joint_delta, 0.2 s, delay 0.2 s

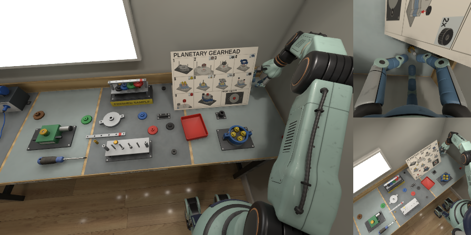R joints 31 55 51 20 65 -21, 601 -295 99, 16 19 -97, 95 -31 10, 21, tips 0 -18 147, 16 9 146, -16 9 146. Torso joints 267. Base. Head -6 58. Camera 43 202 700, 53 -5 -85, -10 -99 0

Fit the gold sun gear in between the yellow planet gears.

R493540435505535509501t500499500i500500500m500500500 B500500500
